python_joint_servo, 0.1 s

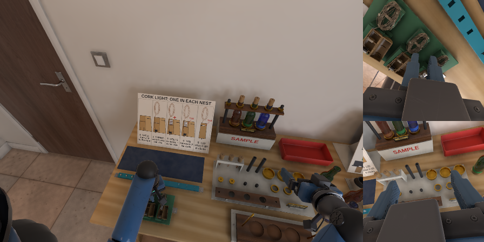R joints 31 -12 145 25 -83 -22, 453 -328 303, 82 0 -57, 0 -100 0, 94. L joints -5 -7 111 2 -106 41, 380 183 58, -3 -3 -100, 59 -81 1, 19. Torso joints 742. Base. Camera 109 14 866, 67 12 -73, 18 -98 0
right.servo_j([0.535, -0.202, 2.526, 0.435, -1.449, -0.383])
right.gripper.move(0.094)
left.servo_j([-0.085, -0.126, 1.943, 0.033, -1.845, 0.720])
left.gripper.move(0.019)
torso.move(0.742)
base.move(0.000, 0.000, 0.000)

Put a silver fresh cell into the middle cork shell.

left.servo_j([-0.004, -0.060, 1.877, 0.052, -1.841, 1.002])
